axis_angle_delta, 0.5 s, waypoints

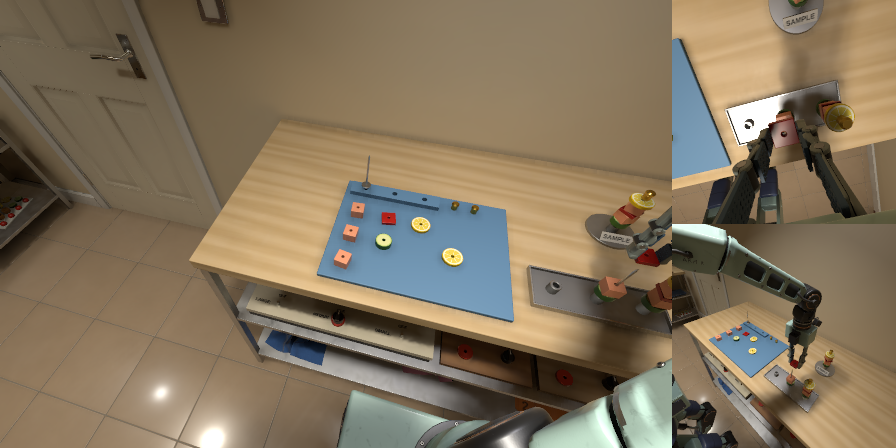R 468 -297 177, 0 0 -100, 3 -100 0, 35. Base. Camera -7 157 659, 60 18 -78, 28 -96 0

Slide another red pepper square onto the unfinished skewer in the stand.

position: -1.4 0.0 -1.1; rotation: -0.84 -0.49 -0.22 0.1; gripper: 3.3
base: 0.0 0.0 0.0
